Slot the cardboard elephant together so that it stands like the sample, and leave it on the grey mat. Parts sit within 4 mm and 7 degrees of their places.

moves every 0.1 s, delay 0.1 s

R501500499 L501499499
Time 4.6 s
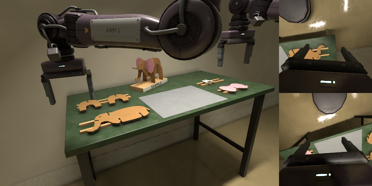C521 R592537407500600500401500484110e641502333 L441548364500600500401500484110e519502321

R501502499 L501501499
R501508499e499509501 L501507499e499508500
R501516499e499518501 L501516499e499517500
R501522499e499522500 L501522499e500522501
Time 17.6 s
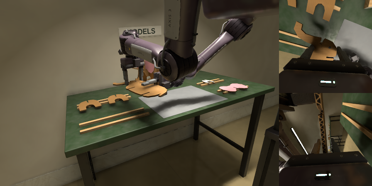C521 R498558409420500440500600500026e612501440 L487558439500600500581500559079e523522360

hold
hold
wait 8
L501500499500500500515
hold
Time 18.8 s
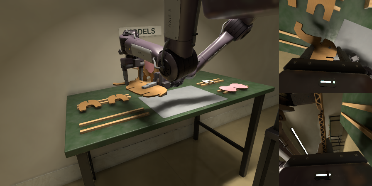C521 R498558409420500439500600500006e612501440 L487558439500600500581500559079e523522360

hold
R501498499 L500499499
hold
hold
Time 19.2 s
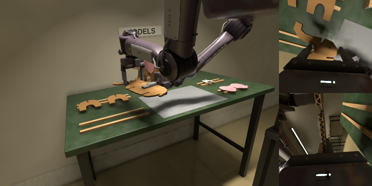C521 R498558409420500440500600500006e612501440 L487558439500600500581500559094e523522360

hold
Le496501499
hold
L501498499e494501497
L501494499
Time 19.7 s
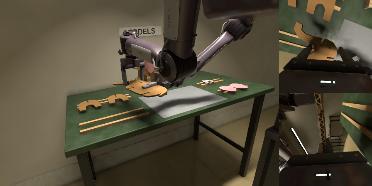C521 R498558409420500440500600500006e612501440 L487558439500600500581500559094e522522359

L498490499501500501461
L493483500502499504500
R501499500 L485480500504498508500
R502498502498500499500 L475484499506497513500
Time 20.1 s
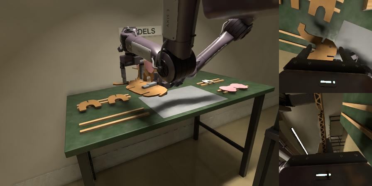C521 R498558409420500440500600500006e612501440 L485553439495600502580503560094e520522358

R505496506496501497500 L467491499507497517500
R509493511493502495500 L462498499508497518500
R513489517490502493500 L460503499508496518500
R517487522487503491500e519490510 L459506500508496519500
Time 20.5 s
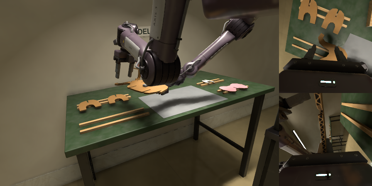C521 R501556413419500441506599491006e618500442 L470550438470595511575516565055e501522347

R518487524486503490500 L460508501509496519500
R518487524486503490500 L461510500509496518500
R518486524486503490500 L462510499508497518500
R518487523486503490500 L463510498508497517500
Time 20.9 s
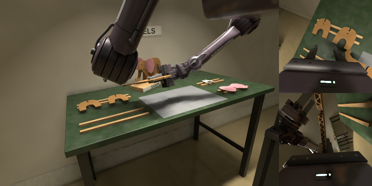C521 R508550424416502445521593471006e627495446 L452554438443580518564529571055e472507339

R517487522486503490500 L465512497508498515500
R517487522486503490500 L466514497507501510500e475470503
R518487523486503490500 L467516498506505505500
R518487523486503490500 L471518499505510497500
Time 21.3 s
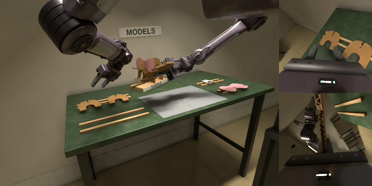C521 R514545434414505449534580451006e636490448 L436560437429566525557532576055e458493339

R518486523486503490500 L472519501504514491500
R518486523486503490500 L474523500503516488500
R519487523486503490500 L476524500503517487500
R518487524486503490500 L480526501503517487500
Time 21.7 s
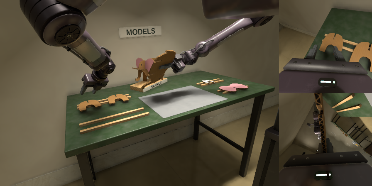C521 R522539445413509452543561434006e644486448 L423570437445571543575520564055e456489332

R518487524486503490500 L483526501503516488500
R518488523486503490500 L488522501503513490500
R517489520487502491500 L493516500503510492500
R513491515491502493500 L499510499502506495500
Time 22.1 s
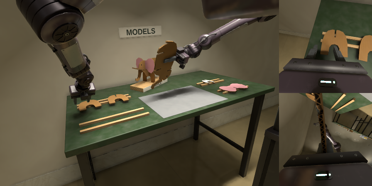C521 R529534456412513454548538421006e649481449 L415581438468576556588503547055e456490334

R509494510494501496500 L501503499
R505497503 L501500500500501499500
L501499500
R501499499500501500500
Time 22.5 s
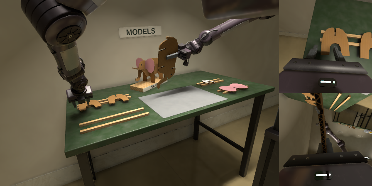C521 R532532460413514454549529418006e650480449 L415583438473577558590499543055e457490335

hold
hold
hold
hold
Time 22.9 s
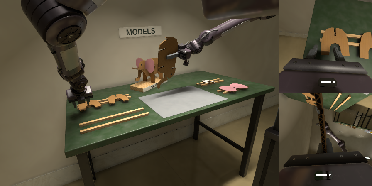C521 R532532460412515454548529417006e651480449 L415583438473577558590499543055e457490335

hold
L502498500
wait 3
L501501499
L501505499500500501500
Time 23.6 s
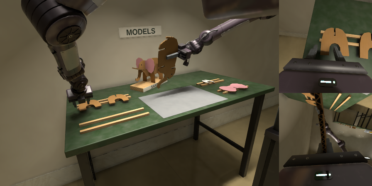C521 R532532460412515454548529417006e651480449 L415583438473577558590499543055e457490335

L502509499
L503511499500499501500
L502511500
L501510499
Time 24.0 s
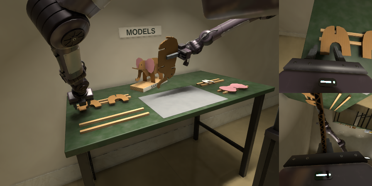C521 R532532460412515454548529417006e651480449 L415587438471576558590501544055e458493337

L501507499
L501504499500500500466
hold
hold
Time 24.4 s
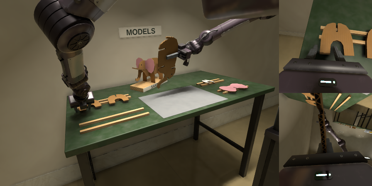C521 R532532460412515454548529417006e651480449 L415590438471576558590501544055e459494339

hold
hold
hold
hold
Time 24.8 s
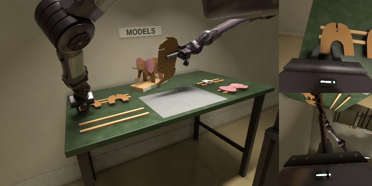C521 R532532460412515454548529417006e651480449 L415590438471576558590501544034e459494339

hold
hold
L501495499
L502488500500502500500
L506477501501506501500
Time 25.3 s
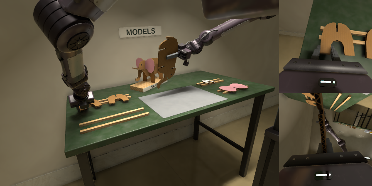C521 R532532460412515454548529417006e651480449 L415588438472576558590501543034e459493338

L511467501502512502500
R501499499 L520461502503519503500
L530457505505525504500
L540460507505528504500
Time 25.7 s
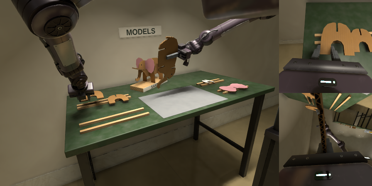C521 R531532460412515454548529417006e650480449 L424572440485572567598504517034e453483330

L547466508505529504500
L552471508505530505500
L555476507505529505500
L556478508506529504500
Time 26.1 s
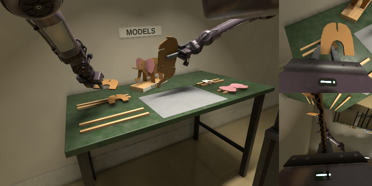C521 R532532460412515454548529417006e650480449 L445559444511567573596512474034e451477327

L557481508505529504500
L558483509505529504500
L558485509505529504500
L556487509505529504500
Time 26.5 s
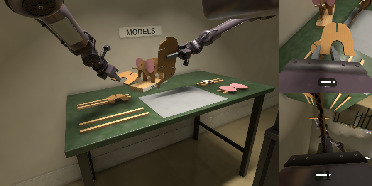C521 R532532460412515454548529417006e650480449 L470552449539564567574522437034e450477332

L553488510505527505500
L546491510504521504500
L537493509502515502500
L523495506501508501500
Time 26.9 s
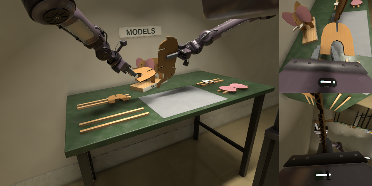C521 R532532460412515454548529417006e650480449 L490548454555563555548529417034e451480344

L512497503
hold
L501499499500500500500
hold
